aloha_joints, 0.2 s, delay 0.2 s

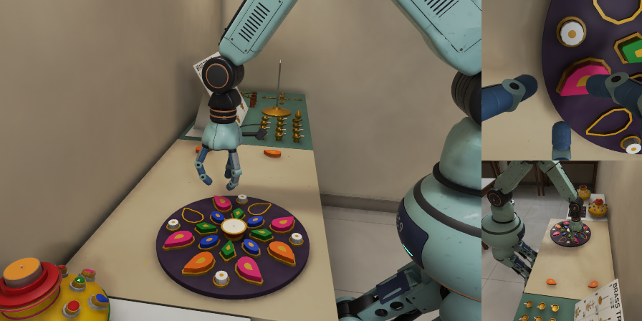R joints 9 32 104 3 34 -85, 465 -73 833, 0 1 -100, 28 96 1, 47, tips 0 -32 146, 27 16 147, -28 16 147. Torso joints 249. Base. Camera 350 611 1209, 10 -90 -43, -99 -12 3
[0.151, 0.565, 1.821, 0.060, 0.597, -1.483, 0.33, 0.000, -0.032, 0.146, 0.027, 0.016, 0.147, -0.028, 0.016, 0.147, 0.249, 0.000, 0.000, 0.000]

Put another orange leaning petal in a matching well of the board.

[0.379, 0.557, 1.858, 0.113, 0.582, -1.754, 0.33, 0.000, -0.032, 0.146, 0.028, 0.016, 0.147, -0.028, 0.016, 0.147, 0.249, 0.000, 0.000, 0.000]
